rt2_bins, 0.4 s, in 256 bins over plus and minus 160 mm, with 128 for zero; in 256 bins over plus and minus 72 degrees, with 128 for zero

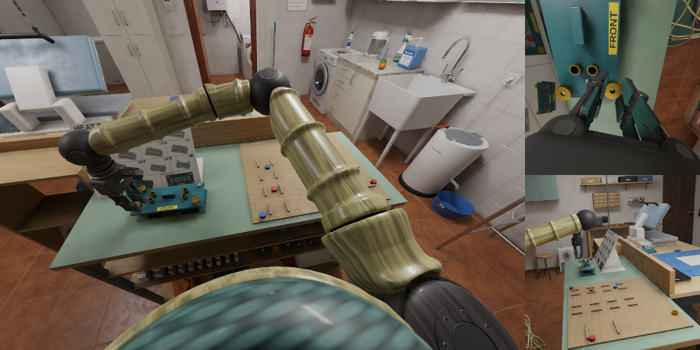R 598 268 105, 0 -1 -100, -90 43 0, 23. Base. Head -19 46. Camera 127 -27 596, 66 -23 -72, -33 -94 0

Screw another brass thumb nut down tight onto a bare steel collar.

0 130 130 127 128 128 128 218 128 128 128 128 128
